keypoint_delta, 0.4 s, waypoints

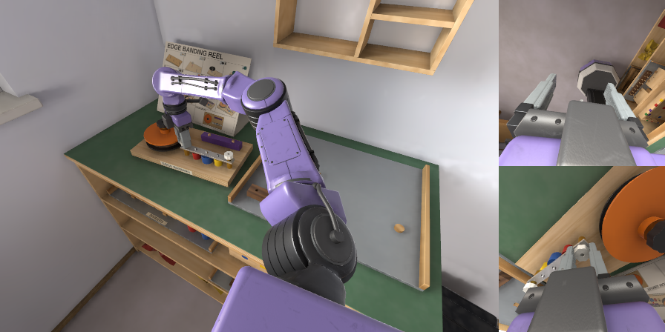R -223 506 642, 0 100 0, -61 0 79, 29. L -456 442 -188, 0 100 0, 39 0 92, 94. Base. Head -67 44. Camera 1391, 0 70 72, 100 0 0

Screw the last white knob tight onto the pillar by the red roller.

R501500500453501498547501501 L500500500 B500500500 E501500
